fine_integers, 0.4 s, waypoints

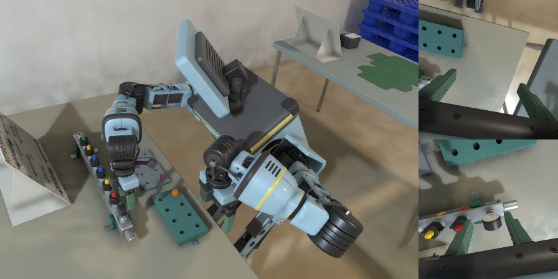R 539 36 149, 0 0 -100, 0 100 0, 56. L 382 291 257, 0 1 -100, 0 100 1, 110. Base. Camera 783 802 994, -46 -65 -60, -85 52 8
53920,3594,14904,70,-31396,-49,5645,38159,29069,25671,2,-31397,-80,11000,0,0,0

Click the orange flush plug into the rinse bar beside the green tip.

44236,1148,12598,69,-31273,-30,3745,38166,29046,25669,0,-31397,-87,11000,5,-2,2
